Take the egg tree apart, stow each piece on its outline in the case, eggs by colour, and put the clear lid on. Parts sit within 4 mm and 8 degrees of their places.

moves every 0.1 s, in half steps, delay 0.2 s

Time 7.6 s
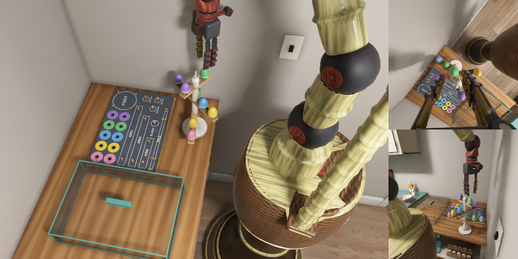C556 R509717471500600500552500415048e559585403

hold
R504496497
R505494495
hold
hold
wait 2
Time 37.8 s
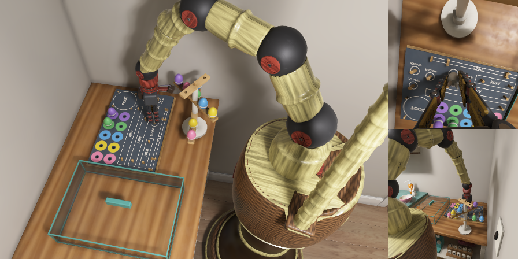C556 R458794464500600500510500400029e505636430

R502520500
R502516500
hold
R502498498
R502498498
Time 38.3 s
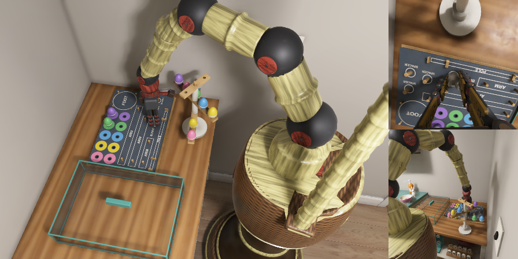C556 R458799464499600500510500400029e504640431

hold
R500498498500500500511
hold
hold
hold
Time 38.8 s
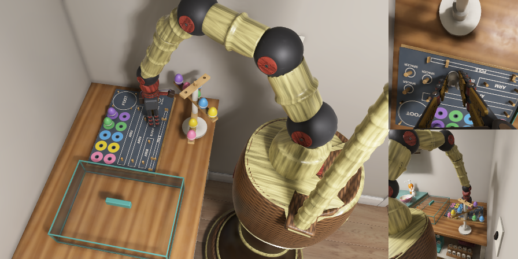C556 R458799464499600500510500400029e503640431

hold
hold
hold
hold
R504478499
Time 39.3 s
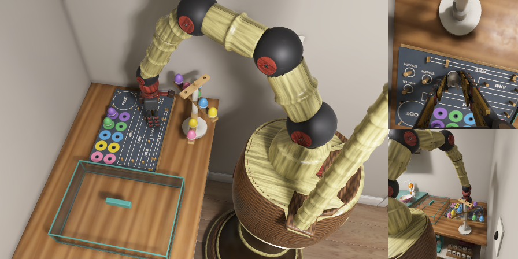C556 R458800464499600500510500400040e503640431

R504456499
R504430499
R509416496500498500500
R522404498500490500500
R538402497500484498500
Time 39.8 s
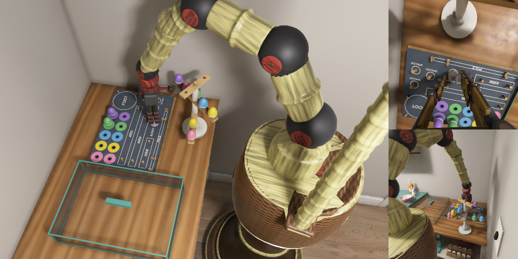C556 R458789464499600501510501400040e506634429

R548402497500478498500
R553404499500476498500
R555406498498474498500
R555406498498472498500
R555404498500472498500
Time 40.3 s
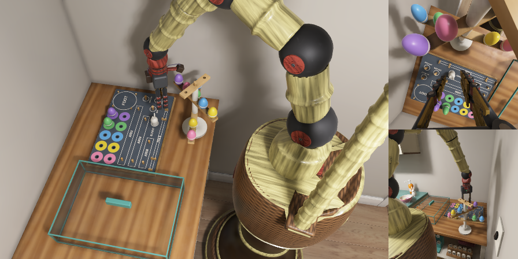C556 R469764464499600501527501404040e520614423

R552404497500472498500
R554406496500474498500
R556406496499474496500
R557406498499472496500
R557408498500472498500
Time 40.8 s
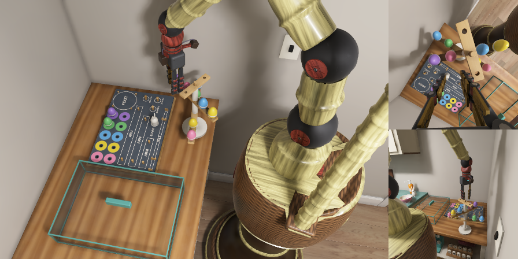C556 R483740463499600501550501413040e537598414

R558418498500474498500
R558430498500478498500
R550462497498484498500
R540496499498488498500
R526530499500492498500
